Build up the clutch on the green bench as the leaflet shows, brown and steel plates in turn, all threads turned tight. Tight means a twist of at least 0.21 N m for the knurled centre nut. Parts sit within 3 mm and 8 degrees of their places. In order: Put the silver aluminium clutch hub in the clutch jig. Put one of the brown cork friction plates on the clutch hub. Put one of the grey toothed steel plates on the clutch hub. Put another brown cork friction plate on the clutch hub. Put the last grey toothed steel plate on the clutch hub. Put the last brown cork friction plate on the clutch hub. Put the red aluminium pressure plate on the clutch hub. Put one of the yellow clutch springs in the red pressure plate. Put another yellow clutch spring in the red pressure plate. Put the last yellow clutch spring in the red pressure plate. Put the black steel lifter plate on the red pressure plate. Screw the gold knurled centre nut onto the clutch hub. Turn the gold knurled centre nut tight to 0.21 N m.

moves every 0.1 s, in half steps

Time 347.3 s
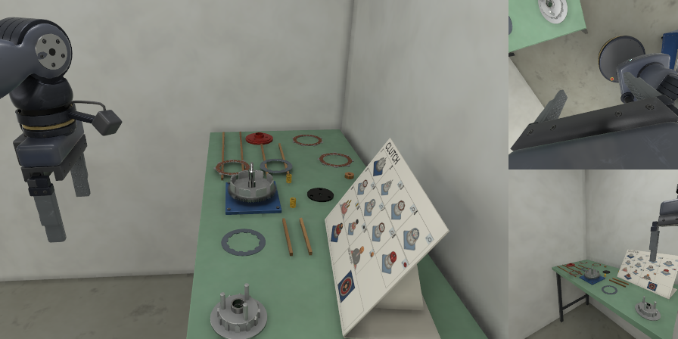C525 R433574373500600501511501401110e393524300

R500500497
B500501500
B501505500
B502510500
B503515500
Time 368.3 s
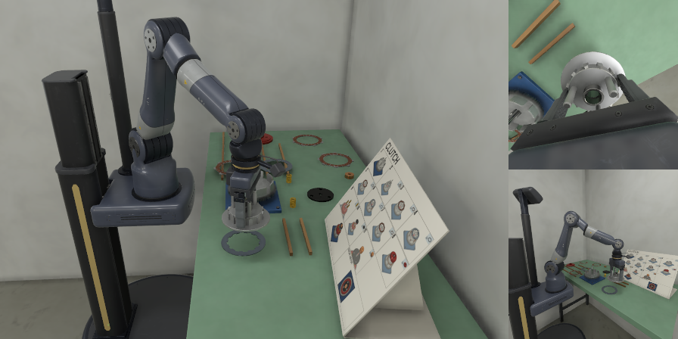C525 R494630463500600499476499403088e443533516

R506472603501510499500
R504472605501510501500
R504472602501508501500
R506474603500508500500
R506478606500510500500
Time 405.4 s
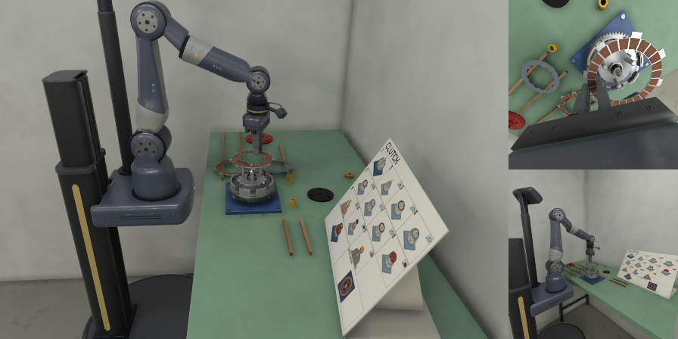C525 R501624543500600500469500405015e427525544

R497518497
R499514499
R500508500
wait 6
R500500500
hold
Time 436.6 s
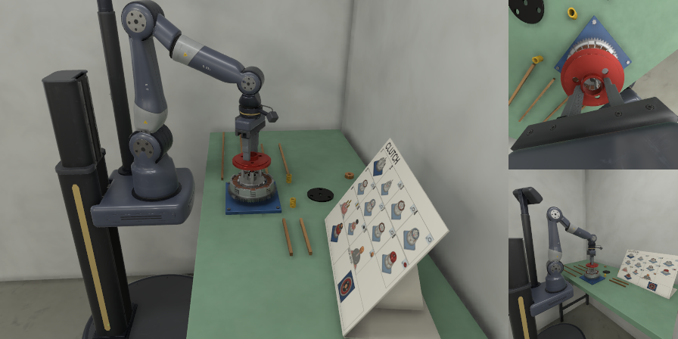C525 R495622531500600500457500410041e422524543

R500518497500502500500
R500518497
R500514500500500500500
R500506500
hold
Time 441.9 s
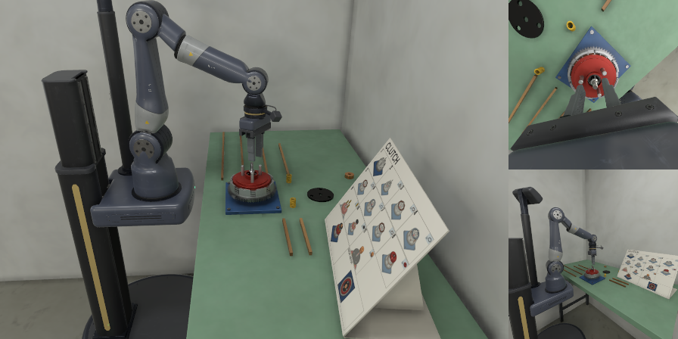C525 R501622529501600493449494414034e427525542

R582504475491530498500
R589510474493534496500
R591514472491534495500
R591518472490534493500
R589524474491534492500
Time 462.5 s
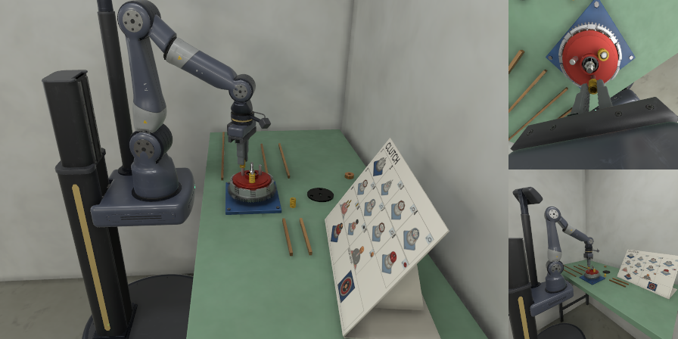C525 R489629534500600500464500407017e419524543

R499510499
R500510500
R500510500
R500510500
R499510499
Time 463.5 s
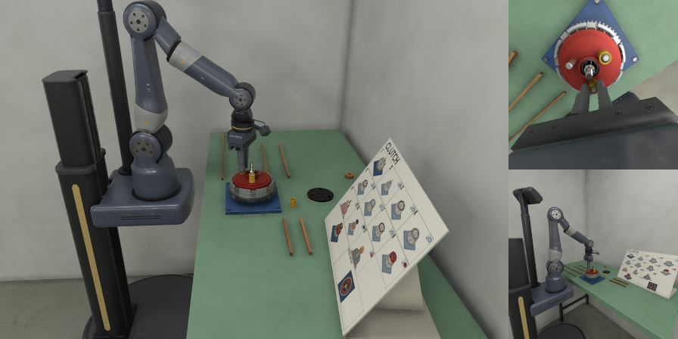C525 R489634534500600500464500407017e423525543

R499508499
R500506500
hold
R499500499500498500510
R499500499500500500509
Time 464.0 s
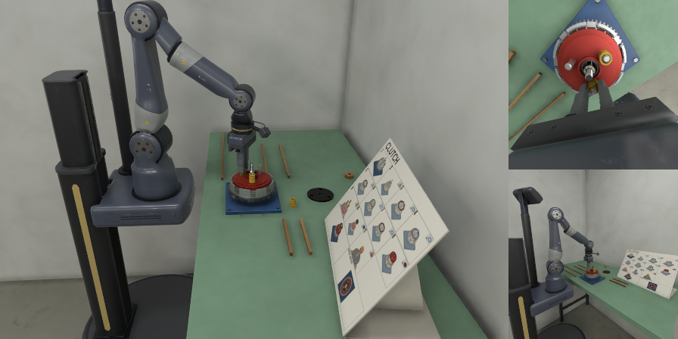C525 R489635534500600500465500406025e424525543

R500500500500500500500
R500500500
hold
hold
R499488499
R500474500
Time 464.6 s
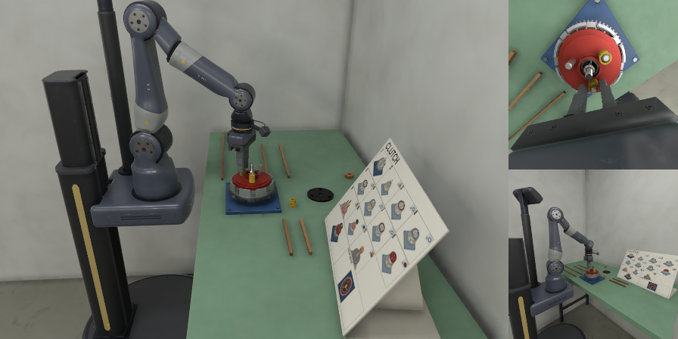C525 R489634534500600500465500406026e423525543

R501454499
R507442495500500500508
R524452489500498500500
R544470481500496500500
R567492472500492500500
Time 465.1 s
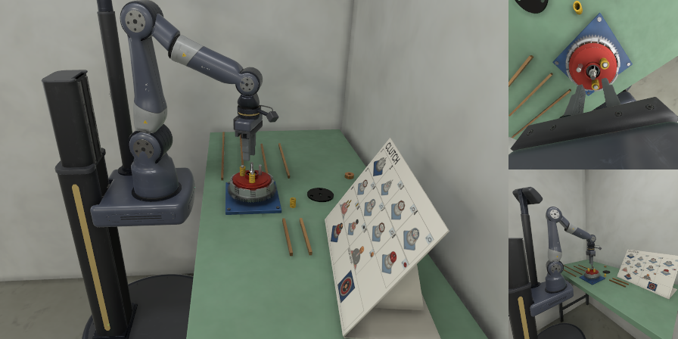C525 R494623532500600500466500406034e421524543

R585510464500490500500
R592528462500490500500
R588542464500490500500
R581556465500490500500
R571564470501490499500
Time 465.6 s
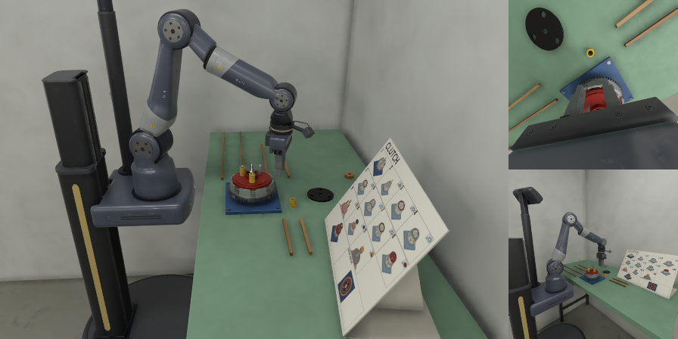C525 R519633522499600500476500403034e447530537

R554562476500490497500
R539552481499492499500
R526536489
R517522494500498497500
R506508497
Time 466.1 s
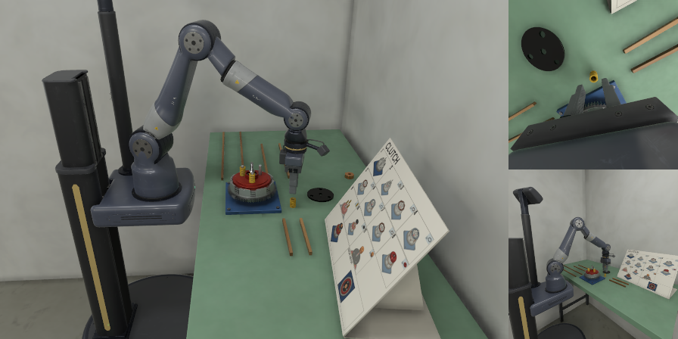C525 R528644518500600500481500402034e461537534

hold
R497500500500500500500
hold
hold
R500498500
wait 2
R499506499
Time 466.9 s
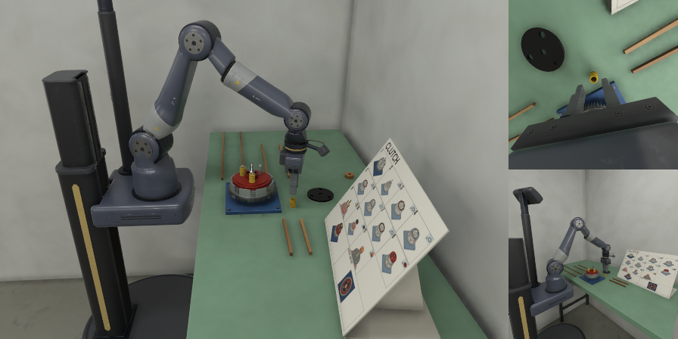C525 R528644518500600500481500402034e461537533

R499516499
R499526499
R500530497
R500530497
R499526499
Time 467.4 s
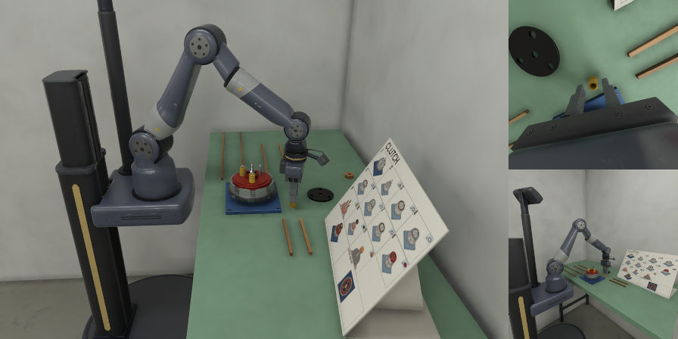C525 R528651517500600500481500402034e465539532

R499520501
R499514501
R499508499
R499502499
hold
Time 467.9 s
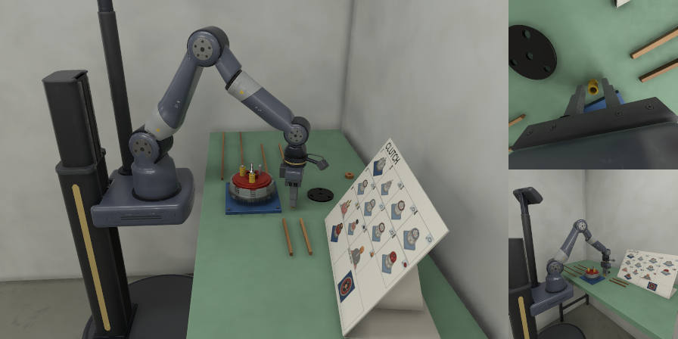C525 R528654517500600500481500402034e467541532

R499498501500500500466
hold
hold
R499498499
hold
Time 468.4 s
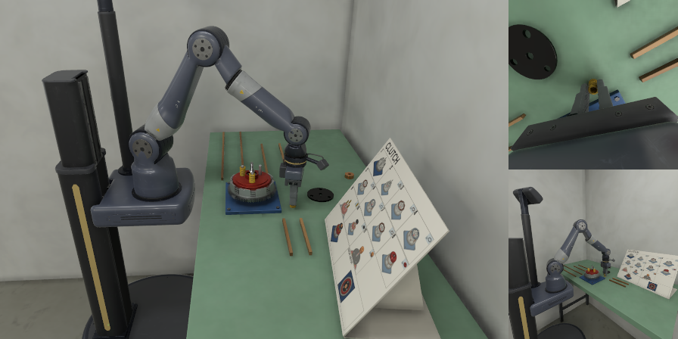C525 R528654518500600500481500402018e467541532

hold
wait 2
R499488499
R499472499500498500500
R500448500500496500500
R499426501500492500500
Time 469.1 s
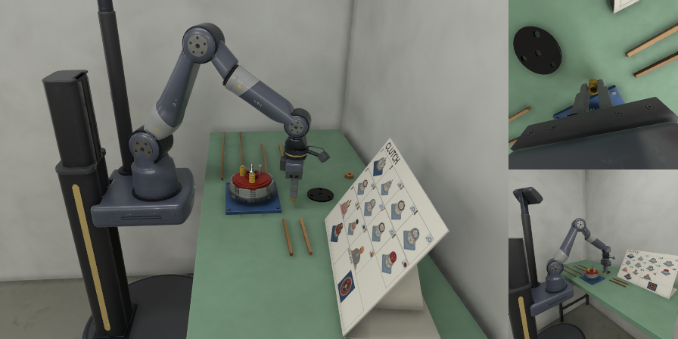C525 R528646517500600500483500401018e464538533

R500408500500490500500
R499398499500488500500
R497404500500488500500
R492416506500488500500
R472440518501490501500
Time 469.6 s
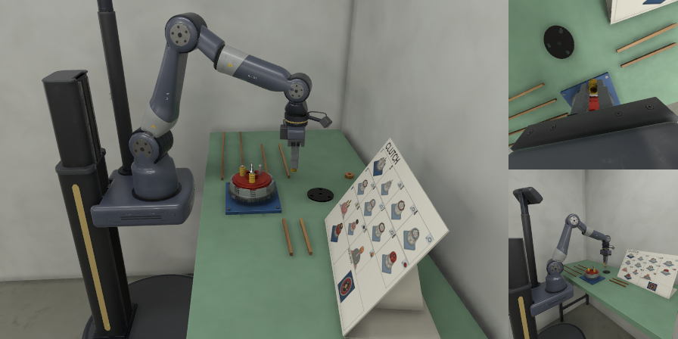C525 R527622519500600500495500400018e452532536

R452460532501490501500
R434478545500488500500
R423490554500488500500
R426498551500490500500
R437502542500490500500
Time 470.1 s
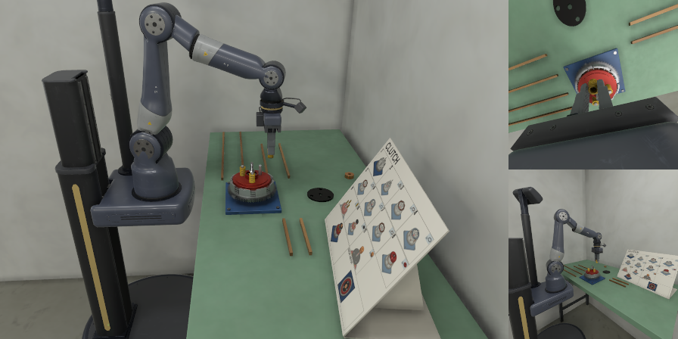C525 R511618530501600500504500400018e434526541

R455506529
R474512517501496501500
R486516509
R492518506
R494518503
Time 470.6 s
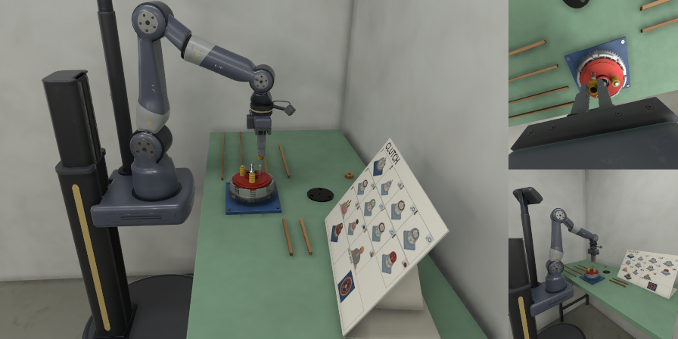C525 R503622535500600500507500400018e429525543

R496518502
R497516500
R500514500
hold
hold
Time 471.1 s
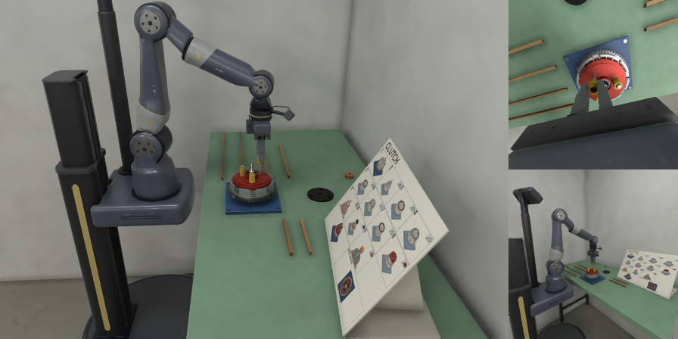C525 R503626535500600500507500400018e430525542

R499500499
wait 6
R501502499
R500504497
R500508497
R499508499
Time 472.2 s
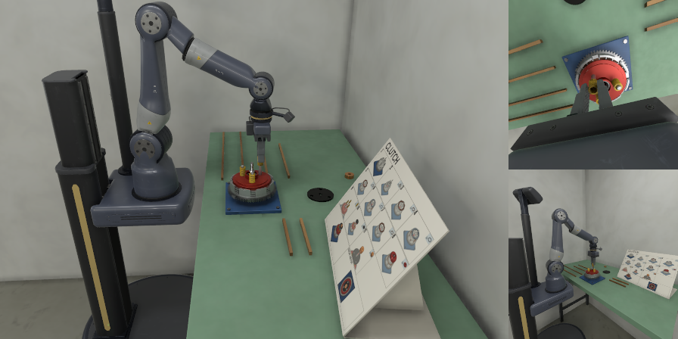C525 R503627535500600500507500400018e431526542

R499510499
R499510499
R500508500
R500508500
R499510499
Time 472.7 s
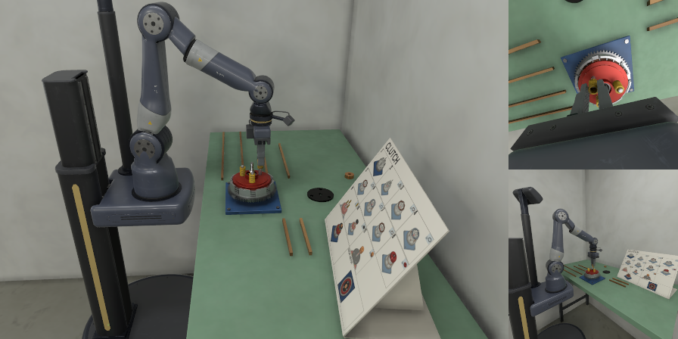C525 R503630535500600500507500400018e432526542

R499510499
R500510500
R500510500
R499510499
R499508499
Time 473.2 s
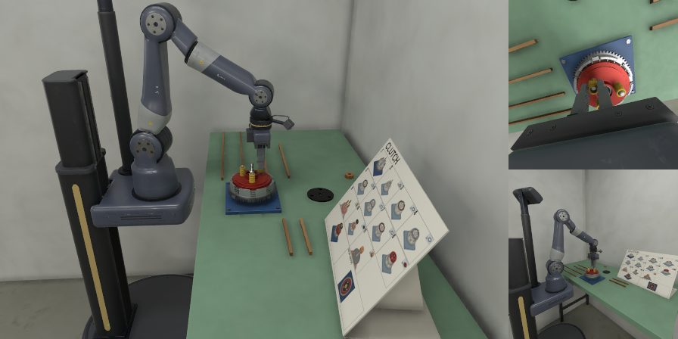C525 R503633535500600500507500400018e434526542

R499508499
R500510500
R500510500
R500508500
R499506499
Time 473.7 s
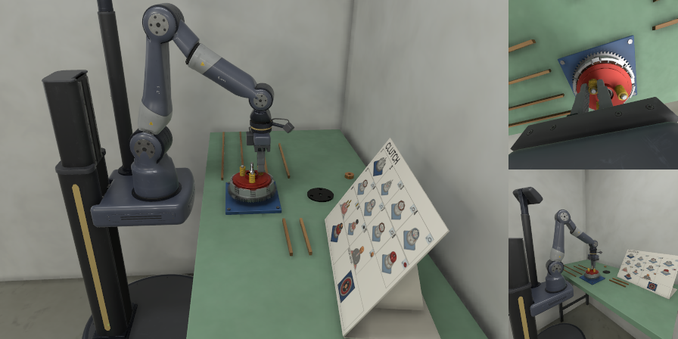C525 R503635535500600500507500400018e436526542

hold
R499500499500498500510
R500500500500498500508
hold
hold
hold
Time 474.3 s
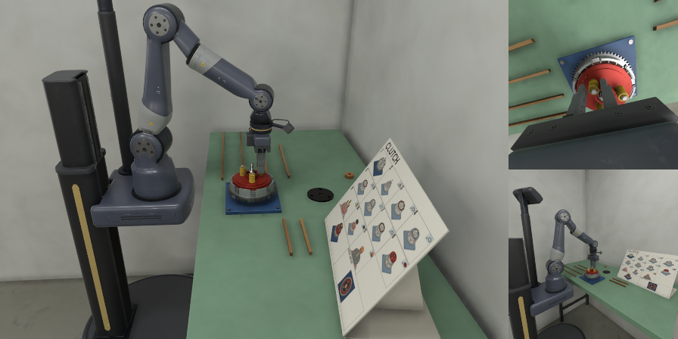C525 R503635535500600500508500400028e436527542

R499498499
hold
hold
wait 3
R500490500
R500476500
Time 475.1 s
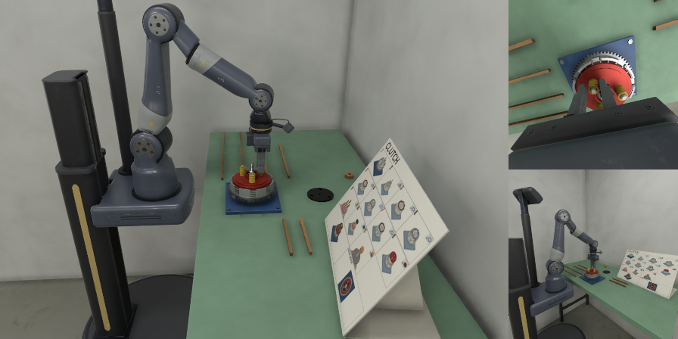C525 R503635535500600500508500400026e436526542

R500458500
R504446498500500500540
R517450499500500500540
R537466498500500500540
R562484500500500500540
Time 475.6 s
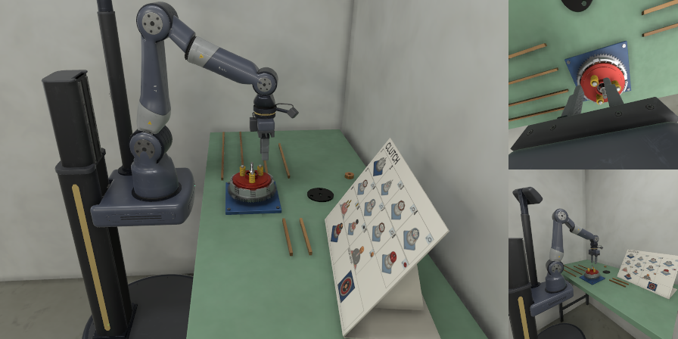C525 R507623535500600500508500400044e433526542

R582500499500500500540
R593514499500500500540
R593526499500502500538
R591538499
R588546499
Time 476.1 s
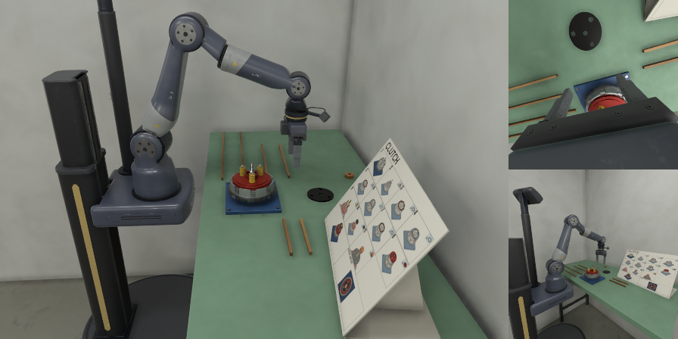C525 R531627535499600500507500400089e456533541

R579554499
R568558500
R552552499
R541544500
R528528499
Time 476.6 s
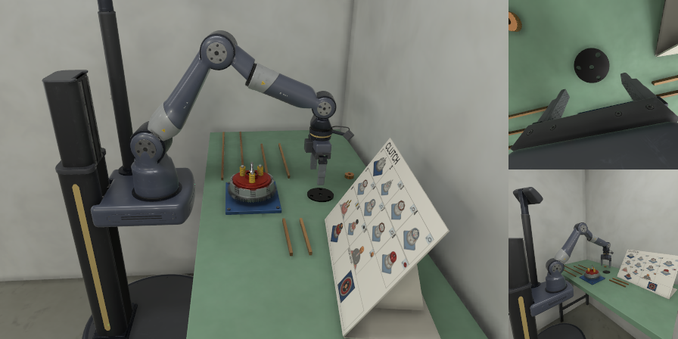C525 R549642535499600500507500400100e474545540

R517516499
hold
R500500500
hold
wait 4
R496498499
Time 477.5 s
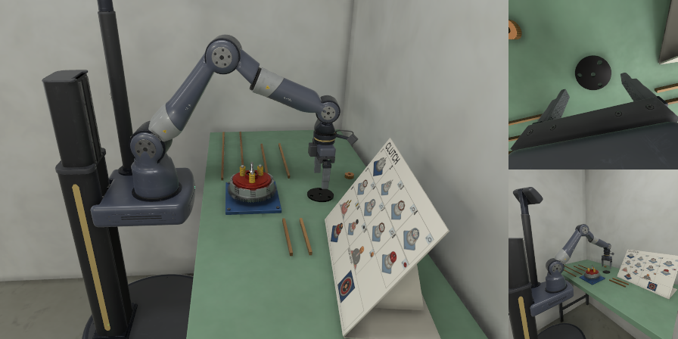C525 R551644535500600500508500400100e476547540

hold
hold
hold
R499508499
R499520499
R500536500500498500500
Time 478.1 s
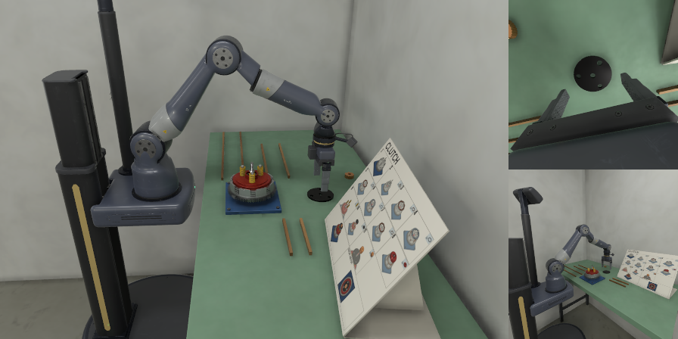C525 R551647535500600500508500400100e477548540

R500546500
R500544500
R500534500
R499526499
R499518499
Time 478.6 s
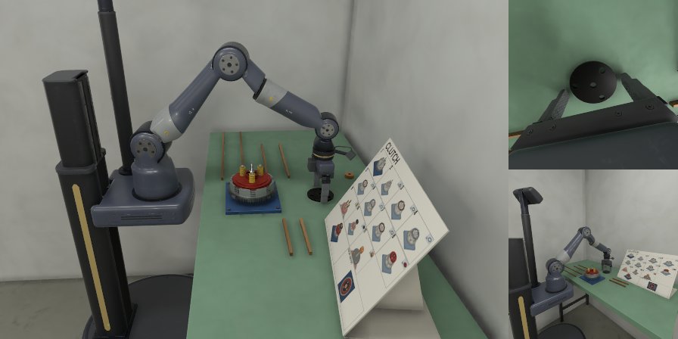C525 R551657535500600500508500400100e481552540

hold
hold
R497498500500500500469
hold
hold
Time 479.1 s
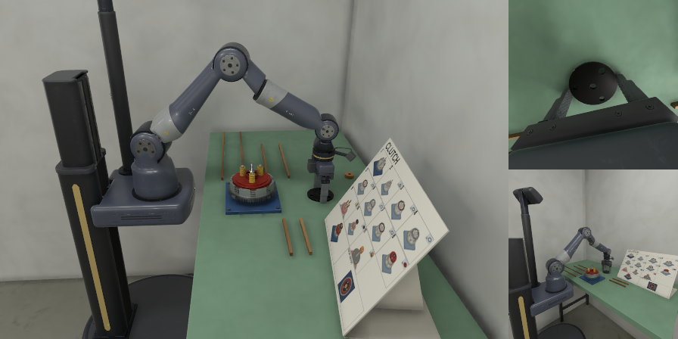C525 R551658535500600500508500400086e482552540

hold
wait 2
R499488499
R499474499500502500500
R500448500500508500500
R500424500500516500500
